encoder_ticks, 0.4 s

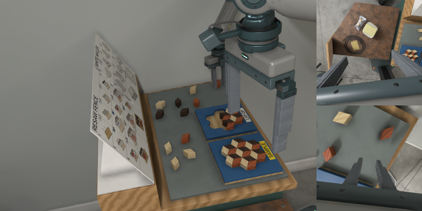R joints 54 104 -104 114 -105 42 -74, 230 -630 81, 0 1 -100, -100 0 0, 39. L joints 120 31 -102 81 -65 98 -130, 646 197 550, 0 0 -100, 0 -100 0, 128. Torso joints 925. Base. Camera 965 610 955, -26 -79 -56, -91 39 -13
2666,3229,863,3350,852,2529,1206,39,3419,2400,886,2975,1309,3162,564,128,925,0,0,2048

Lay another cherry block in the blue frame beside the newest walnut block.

2668,3254,813,3205,1017,2459,1034,39,3419,2399,886,2973,1309,3162,562,128,925,0,0,2048
